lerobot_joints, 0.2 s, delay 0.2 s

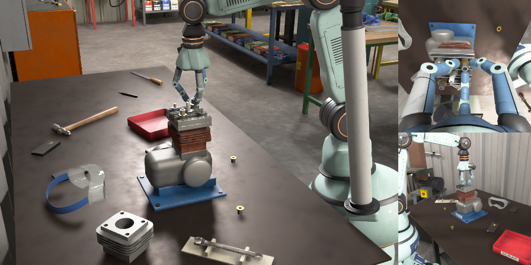R joints -24 0 94 -4 77 -169, 379 160 268, 0 0 -100, -97 -24 0, 22, tips 0 -19 146, 16 9 146, -17 10 146. Torso joints 207. Base. Camera -63 1305 711, 32 -85 -41, -94 -35 0
{"j1.pos": -24.3, "j2.pos": 0.3, "j3.pos": 93.8, "j4.pos": -4.3, "j5.pos": 76.7, "j6.pos": -168.6, "grip.pos": 16, "thumb_x.pos": 0.0, "thumb_y.pos": -19.1, "thumb_z.pos": 146.0, "index_x.pos": 16.2, "index_y.pos": 9.0, "index_z.pos": 145.5, "middle_x.pos": -16.8, "middle_y.pos": 10.5, "middle_z.pos": 146.2, "t1.pos": 206.8, "forward.pos": 0.0, "left.pos": 0.0, "turn_left.pos": 0.0}

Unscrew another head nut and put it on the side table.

{"j1.pos": -24.4, "j2.pos": 0.2, "j3.pos": 93.3, "j4.pos": -4.3, "j5.pos": 77.2, "j6.pos": -150.1, "grip.pos": 17, "thumb_x.pos": 0.0, "thumb_y.pos": -20.6, "thumb_z.pos": 146.2, "index_x.pos": 17.5, "index_y.pos": 9.9, "index_z.pos": 147.0, "middle_x.pos": -17.7, "middle_y.pos": 10.3, "middle_z.pos": 146.8, "t1.pos": 206.9, "forward.pos": -0.2, "left.pos": 0.0, "turn_left.pos": 0.0}
